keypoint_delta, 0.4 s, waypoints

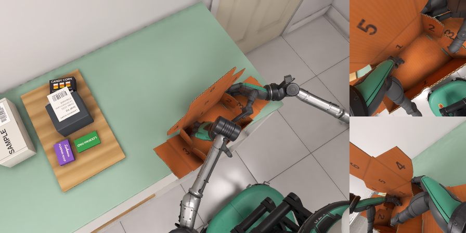R 225 889 379, -73 12 -67, -67 7 74, 96, tips 26 -16 122, 21 111 122, 4 109 125, -12 110 120, -28 104 102. L 164 926 246, 26 90 -34, 56 -43 -71, 96, tips 15 32 111, 21 -123 112, 4 -127 109, -13 -122 112, -28 -118 91. Base. Camera 962, 2 94 35, 100 -2 0

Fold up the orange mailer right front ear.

R495512501492503509510499487t490526505i500486505m499493501r500496501l500498501 L488514511512470484523498472t500495503i500499500m500500501r500500500l500500499 B500500500
